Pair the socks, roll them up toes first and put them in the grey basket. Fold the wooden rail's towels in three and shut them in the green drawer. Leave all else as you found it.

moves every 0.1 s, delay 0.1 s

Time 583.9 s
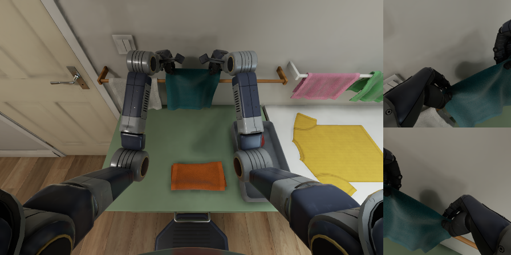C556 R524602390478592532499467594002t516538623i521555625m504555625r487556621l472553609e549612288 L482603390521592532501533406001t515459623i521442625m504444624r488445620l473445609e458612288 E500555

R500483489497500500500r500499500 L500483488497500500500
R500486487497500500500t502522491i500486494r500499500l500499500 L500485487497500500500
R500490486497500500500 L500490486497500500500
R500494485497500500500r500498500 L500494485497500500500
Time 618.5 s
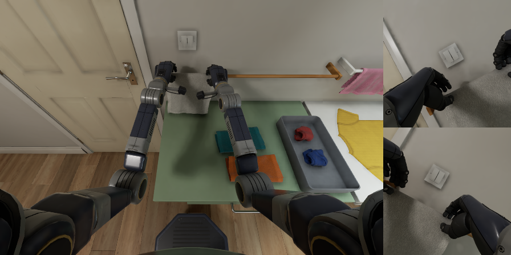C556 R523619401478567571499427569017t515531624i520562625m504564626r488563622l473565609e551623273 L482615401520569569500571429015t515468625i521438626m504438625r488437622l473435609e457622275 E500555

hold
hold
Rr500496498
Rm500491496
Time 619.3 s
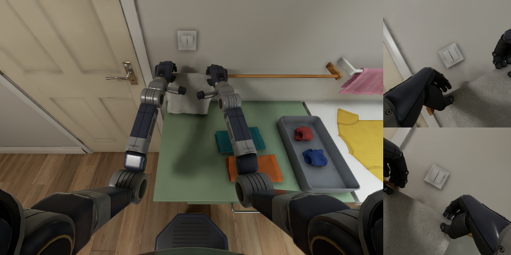C556 R523619401478567571499427569016t515531624i520563625m504562625r488561621l473565609e551623274 L482615401520569569500571429015t515468625i521438626m504438625r488437622l473435609e457622275 E500555

Rr500499500
hold
Rm500494498
Rr500499500
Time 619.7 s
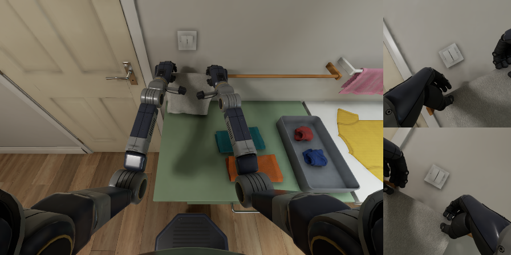C556 R523619401478567571499427569014t515531624i520563625m504558623r488561621l473565609e551623274 L482615402520569570500571429015t515468625i521438626m504438625r488437622l473435609e457622275 E500555

Rm500499500
Rm500500501r500500501
Rm500502501
Rm500503502
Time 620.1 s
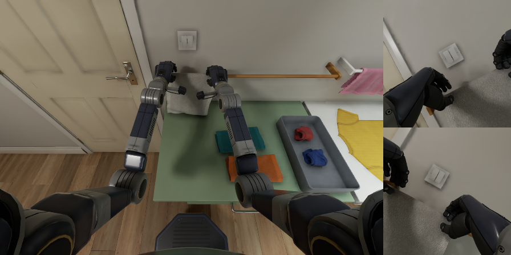C556 R523619401479568571499428569013t515531624i520563625m504556623r488562621l473565609e551624274 L482615402520569570500571429015t515468625i521438626m504438625r488437622l473435609e457622275 E500555

Rm500504502
Rm500504502r499500500
Rm500505502
Rm500505503
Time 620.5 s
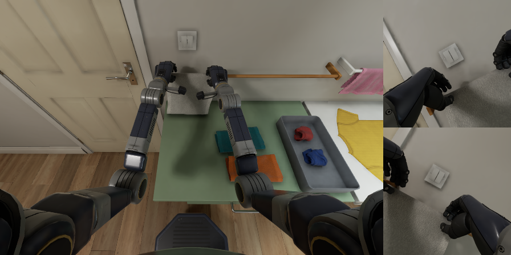C556 R523619401479568570499428569014t515531624i520563625m504558624r487562621l473565609e551624274 L482615402520569570500571429015t515468625i521438626m504438625r488437622l473435609e457622275 E500555

Rm500505503r500500501
Rm500506503
hold
Rm499506503
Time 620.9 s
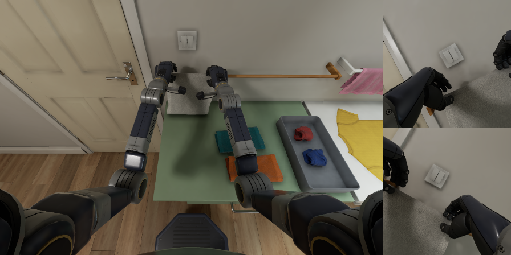C556 R523619401479568570499428569015t515531624i520563625m504560624r487562621l473565609e551624274 L482615402520569570500571429015t515468625i521438626m504438625r488437622l473435609e457622276 E500555

Rm499506503
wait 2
Rm500506503
Rm500507503
hold
Rm499507503 L501502500
Rm499507503r500501501 L501505500
L500508500501500500500
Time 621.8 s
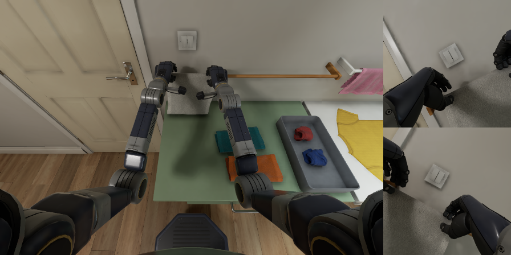C556 R523619401479568570499428569016t515531624i520563625m504562625r487562622l473565609e551624274 L482615402520569570500571430015t515468625i521438626m504438625r488437622l473435609e457622276 E500555

L500507500
L500507500
Rm500503502 L500507500501500499500
R501508502498500500500m500501501 L500506500
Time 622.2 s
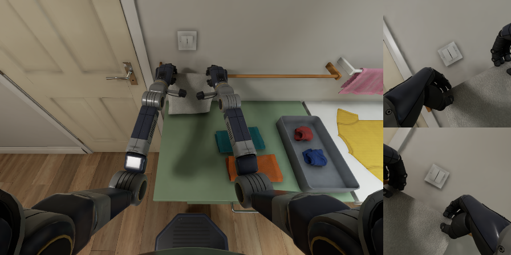C556 R523619401479568571499428569019t515531624i520563625m503567627r488563622l473565609e551624274 L482619402520568570500572430015t515468625i521438626m504438625r488437622l473435609e457623274 E500555

Rm500499500 Lm500500501
Ri501499501m500498500r499498500
Rm500497499
Rm500496499r500498499
